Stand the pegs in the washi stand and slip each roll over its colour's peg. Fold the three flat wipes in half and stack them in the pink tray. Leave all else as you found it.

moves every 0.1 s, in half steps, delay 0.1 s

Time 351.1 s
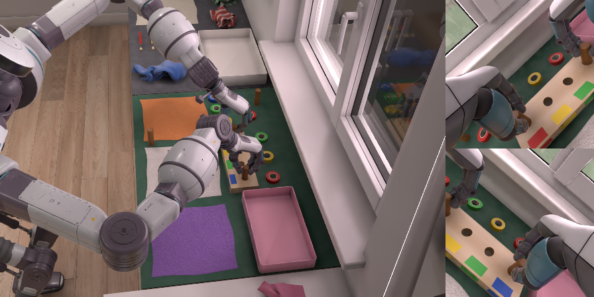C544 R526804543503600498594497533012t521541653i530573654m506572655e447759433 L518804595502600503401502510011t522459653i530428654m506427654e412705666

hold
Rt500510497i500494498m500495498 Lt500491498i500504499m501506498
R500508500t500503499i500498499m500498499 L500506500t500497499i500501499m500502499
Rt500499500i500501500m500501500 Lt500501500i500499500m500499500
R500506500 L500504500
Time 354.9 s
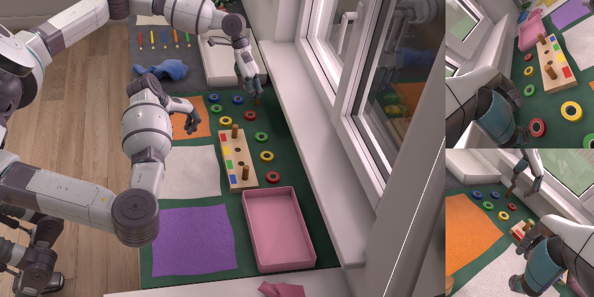C544 R466792575501600500589499546044t521526653i530590654m506590655e453753450 L531792635512599503458502591044t521474653i530410654m505410654e409730677

R430500537e512500543 L515502546504532499500
R433502536499496502500e511502547 L518504543504530499500
R438504533499496502500e509502545 L523508542502524501500
R448510528e507504538 L527512542502512501500
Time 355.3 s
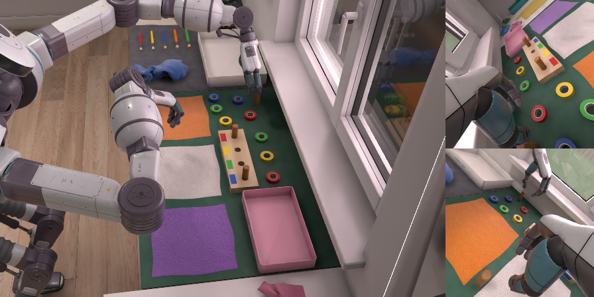C544 R451792583500600500587500549044t521526653i530590654m506590655e455753460 L534792645514599502480501598044t521474653i530410654m505410654e417734670

R458512523500498500500 L530514538
R470512516 L526512531
R480508511 L517508520
R491506503 L510504509502500501500
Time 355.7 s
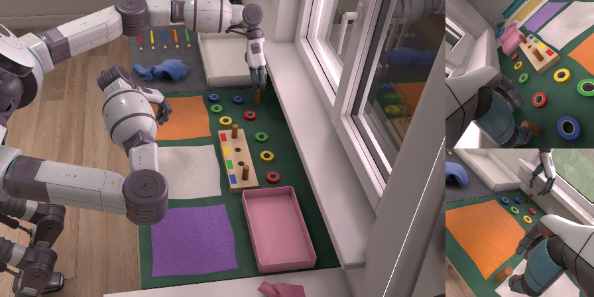C544 R443794587500600499587500550044t521526653i530590654m506590655e456754466 L540795652514599501483501599044t521474653i530410654m505410654e424737662

R498502501
hold
hold
R500508500 L502506501
